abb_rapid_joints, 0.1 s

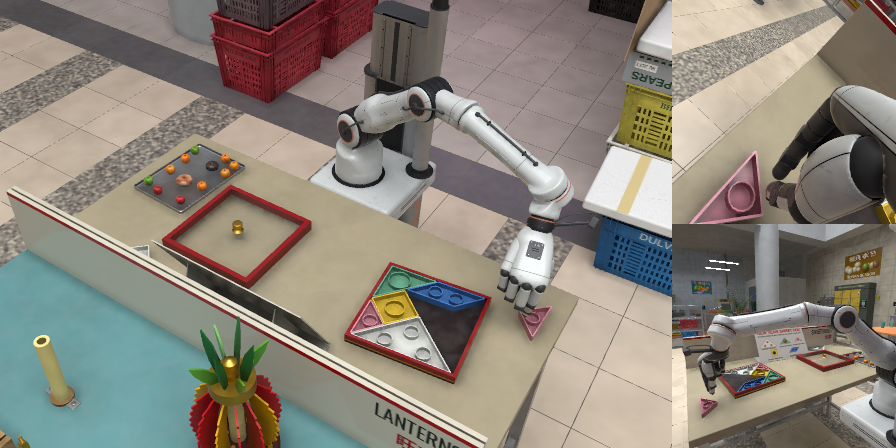R joints -72 44 56 -56 75 49, 402 701 68, 0 -1 -100, 97 22 0, 0, tips 21 54 176, 23 80 178, 9 62 105, -14 57 94, -30 56 85. Torso joints 342. Base. Camera 1649 963 1348, -63 -41 -66, -56 83 2
MoveAbsJ [-71.7,43.8,55.8,-56.4,75.5,48.6], vmax, fine, tool0;
g_MoveTo 0.0;
Set_thumb [21.1,54.0,176.0];
Set_index [22.8,79.6,178.2];
Set_middle [8.5,62.2,105.4];
Set_ring [-13.8,57.3,93.8];
Set_little [-30.1,55.8,84.7];
Set_torso [342.3];
Set_base [0.0,0.0,0.0];

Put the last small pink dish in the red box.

MoveAbsJ [-71.6,44.4,56.3,-55.8,74.0,49.5], vmax, fine, tool0;
g_MoveTo 0.3;
Set_thumb [21.1,53.7,176.1];
Set_index [22.5,79.4,178.1];
Set_middle [8.3,62.3,104.8];
Set_little [-29.8,55.8,84.9];
Set_base [0.1,0.0,0.0];
